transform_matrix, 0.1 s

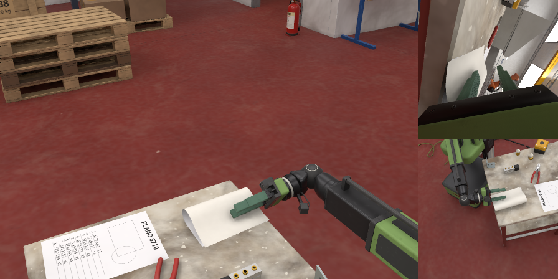R 319 664 847, -70 70 -11, -47 -34 82, 43. Camera -572 418 1611, 81 29 -50, 32 -95 -3
matrix: -0.537 -0.466 -0.704 0.319 -0.628 -0.337 0.702 0.664 -0.564 0.818 -0.111 0.847; gripper: 0.043

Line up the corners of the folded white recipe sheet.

matrix: -0.703 -0.082 -0.706 0.332 -0.710 0.025 0.704 0.678 -0.040 0.996 -0.076 0.856
